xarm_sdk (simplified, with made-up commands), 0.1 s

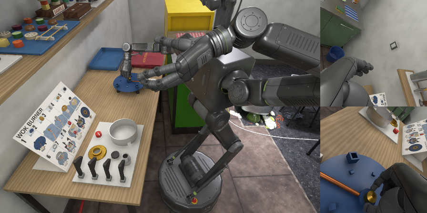R 237 -617 80, -1 0 -100, 56 83 0, 14, tips 15 26 124, 16 68 125, 7 43 73, -10 41 65, -21 39 58. L 377 216 684, 68 -72 -16, -63 -68 36, 96, tips 15 12 123, 21 -106 124, 4 -106 125, -13 -107 122, -28 -104 102. Base. Camera 527 593 901, -30 -67 -68, -91 42 -1
right.set_servo_cartesian([236.7, -616.7, 80.1, -179.9, -0.4, 145.8])
right.set_gripper_position(126)
right.move_thumb(14.9, 26.0, 123.9)
right.move_index(15.6, 67.7, 125.5)
right.move_middle(6.6, 42.8, 72.7)
right.move_ring(-9.7, 40.8, 65.2)
right.move_little(-21.1, 39.0, 58.4)
left.set_servo_cartesian([377.4, 215.8, 684.5, 114.1, -66.5, 21.1])
left.set_gripper_position(850)
left.move_thumb(15.0, 12.0, 123.1)
left.move_index(21.1, -105.6, 124.2)
left.move_middle(3.9, -106.2, 125.3)
left.move_ring(-12.6, -106.9, 121.5)
left.move_little(-28.1, -104.4, 102.2)
base.move(0.0, 0.0, 0.0)

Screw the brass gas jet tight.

right.set_servo_cartesian([236.9, -617.0, 79.9, -179.8, -0.5, 145.6])
right.set_gripper_position(88)
right.move_thumb(14.9, 29.5, 124.4)
right.move_index(15.0, 63.2, 125.5)
right.move_middle(6.6, 43.4, 74.2)
right.move_ring(-9.7, 39.8, 66.1)
right.move_little(-21.1, 39.0, 59.0)
left.set_servo_cartesian([378.0, 215.3, 684.4, 114.1, -66.4, 21.0])
base.move(0.2, 0.0, 0.0)
